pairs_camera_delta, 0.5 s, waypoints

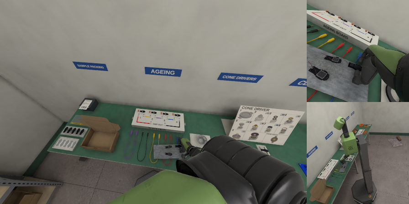R 204 349 807, -25 59 77, 2 -79 61, 16, tips 17 25 106, 17 69 108, 6 44 73, -10 40 65. Base. Camera 857, 0 -64 -77

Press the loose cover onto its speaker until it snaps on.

position x=-3 y=-12 z=-14 rotation rx=+0.0 ry=-0.8 rz=+0.6 grip=+1 thumb thumb_x=+0 thumb_y=+0 thumb_z=+0 index index_x=+0 index_y=+0 index_z=+0 middle middle_x=+0 middle_y=+0 middle_z=+1 ring ring_x=+0 ring_y=+0 ring_z=+1 | base forward=+0 left=+0 turn_left=+0.0
